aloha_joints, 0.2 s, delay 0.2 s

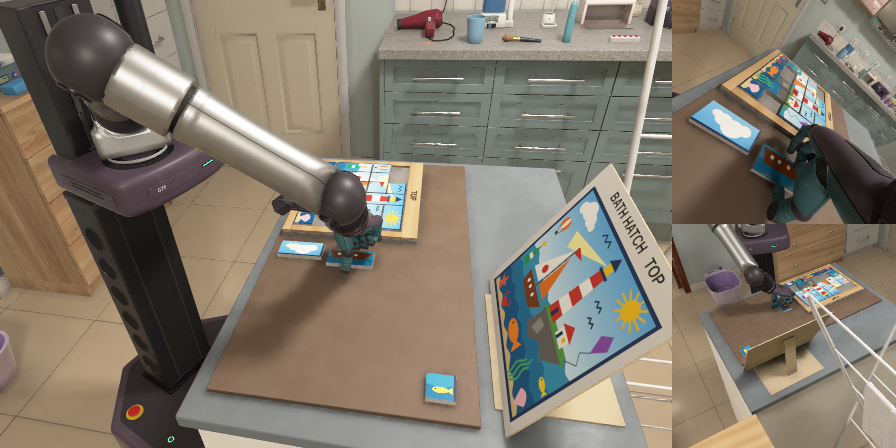R joints 33 63 47 88 -8 54 -106, 508 86 14, 0 0 -100, -34 94 0, 30, tips 16 16 108, 16 78 108, 6 43 74, -10 40 66, -21 39 60. Torso joints 718. Camera 883 -477 579, -48 66 -58, 83 55 -5
[0.572, 1.104, 0.819, 1.543, -0.137, 0.946, -1.848, 0.31, 0.016, 0.016, 0.108, 0.016, 0.078, 0.108, 0.006, 0.043, 0.074, -0.010, 0.040, 0.066, -0.021, 0.039, 0.060, 0.718]

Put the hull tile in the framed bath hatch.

[0.560, 1.126, 0.813, 1.525, -0.153, 0.958, -1.870, 0.24, 0.016, 0.019, 0.106, 0.017, 0.071, 0.108, 0.006, 0.043, 0.074, -0.010, 0.040, 0.066, -0.021, 0.039, 0.059, 0.718]
